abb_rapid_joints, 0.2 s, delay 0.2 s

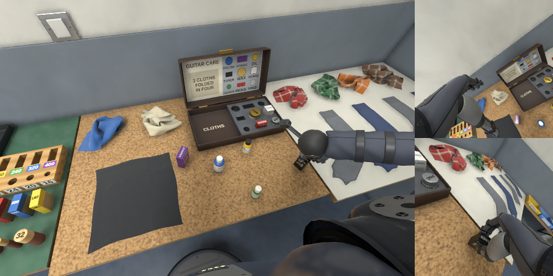R joints 31 86 -68 126 32 -85 129, 344 -469 48, 0 0 -100, 26 -97 0, 17, tips 15 29 124, 24 61 125, 6 61 125, -10 40 61, -21 40 55. L joints 129 -2 -79 67 -93 101 -111, 500 -96 558, 0 0 -100, -100 0 0, 96, tips 15 12 123, 21 -106 124, 4 -106 125, -13 -107 122, -28 -104 102. Torso joints 740. Base. Head -18 52. Camera 122 -23 625, 59 -19 -79, -31 -95 0
T_ROB_R: MoveAbsJ [31.4,86.0,-67.9,125.8,32.4,-85.2,129.1], vmax, fine, tool0;
T_ROB_R: g_MoveTo 16.9;
T_ROB_R: Set_thumb [15.5,29.5,124.0];
T_ROB_R: Set_index [23.5,61.5,125.4];
T_ROB_R: Set_middle [6.3,61.4,125.1];
T_ROB_R: Set_ring [-9.7,40.0,61.4];
T_ROB_R: Set_little [-20.9,40.1,55.0];
T_ROB_L: MoveAbsJ [128.5,-1.7,-78.9,66.8,-92.9,100.8,-111.5], vmax, fine, tool0;
T_ROB_L: g_MoveTo 96.0;
T_ROB_L: Set_thumb [15.0,12.0,123.1];
T_ROB_L: Set_index [21.1,-105.6,124.2];
T_ROB_L: Set_middle [4.0,-106.2,125.3];
T_ROB_L: Set_ring [-12.6,-106.9,121.5];
T_ROB_L: Set_little [-28.2,-104.4,102.2];
Set_torso [740.5];
Set_base [0.0,0.0,0.0];
Set_head [-17.9,52.0];

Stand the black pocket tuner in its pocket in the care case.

T_ROB_R: MoveAbsJ [32.4,87.4,-66.7,127.5,34.2,-86.3,128.1], vmax, fine, tool0;
T_ROB_R: g_MoveTo 2.3;
T_ROB_R: Set_thumb [16.9,47.0,119.1];
T_ROB_R: Set_index [21.8,51.8,122.6];
T_ROB_R: Set_middle [5.5,52.7,121.2];
T_ROB_R: Set_ring [-9.7,40.5,58.0];
T_ROB_R: Set_little [-21.2,41.0,52.0];
T_ROB_L: MoveAbsJ [128.5,-1.7,-78.9,66.9,-92.9,100.8,-111.4], vmax, fine, tool0;
Set_head [-17.8,52.0];
